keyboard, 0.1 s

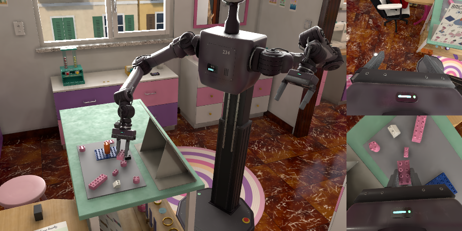R -236 878 1307, -9 91 -42, -98 0 21, 31. L 459 494 1112, -44 82 -35, -50 10 86, 110. Base. Camera 961, 1 45 89, 100 -2 0

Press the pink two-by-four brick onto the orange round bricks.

R> a6 r2 w7 e4 x11
